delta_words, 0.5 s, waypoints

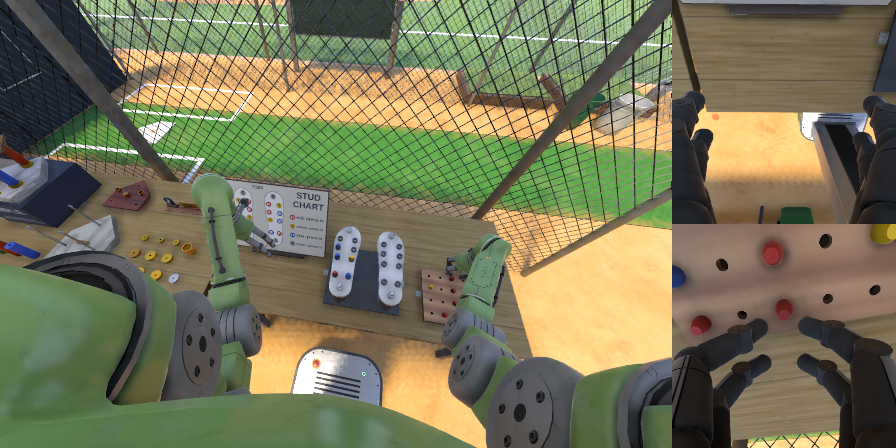R 483 850 351, 4 99 13, -94 0 33, 24, tips 18 -20 146, 18 20 146, -18 19 146, -18 -20 146. L -282 631 348, 0 100 0, 98 0 -18, 126, tips 18 74 147, 18 -74 147, -18 -74 147, -18 74 147. Base. Camera 917, 0 83 56, 100 0 0

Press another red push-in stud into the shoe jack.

R left 2 down 26 tipaway 0 open 1t500500500i500499500m500500500r500500500 L right 0 B500500500
